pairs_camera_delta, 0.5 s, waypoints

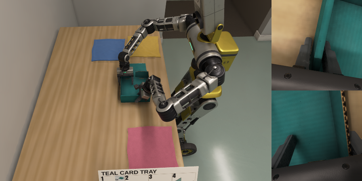R -70 -53 1451, 4 80 60, -100 6 -1, 81. L 6 59 1349, -51 55 66, -5 -79 62, 20. Base. Camera 1128, 0 -61 -79

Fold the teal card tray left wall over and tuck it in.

R: position x=+0 y=+7 z=+10 rotation rx=+0.2 ry=-1.1 rz=+0.8 grip=-1 | L: position x=-3 y=-8 z=-10 rotation rx=+0.5 ry=+3.6 rz=-2.4 | base forward=+0 left=+0 turn_left=+0.0
